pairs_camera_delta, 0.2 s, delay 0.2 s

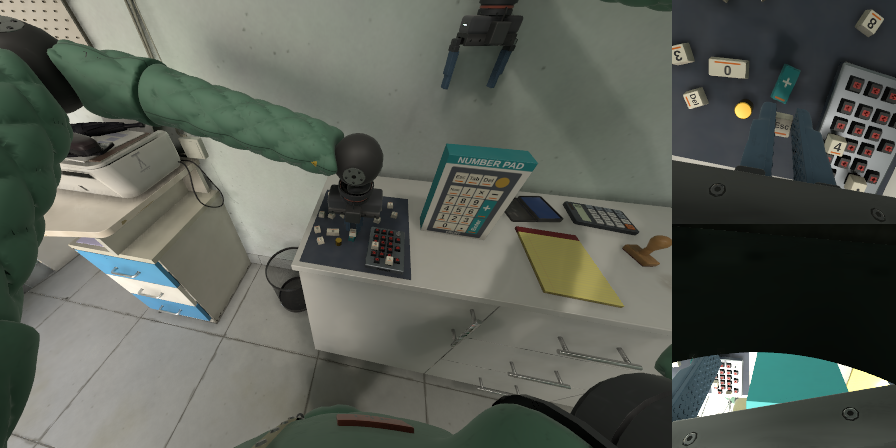R 328 -349 552, 0 71 70, 99 -8 8, 110. L 44 5 563, 3 56 83, 99 12 -12, 15. Camera 465, 0 -71 -70

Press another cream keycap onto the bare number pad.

R: position x=+0 y=+0 z=-1 rotation rx=+0.1 ry=+0.0 rz=+0.0 | L: position x=+69 y=-21 z=+23 rotation rx=+0.2 ry=+1.3 rz=+1.0 grip=-5
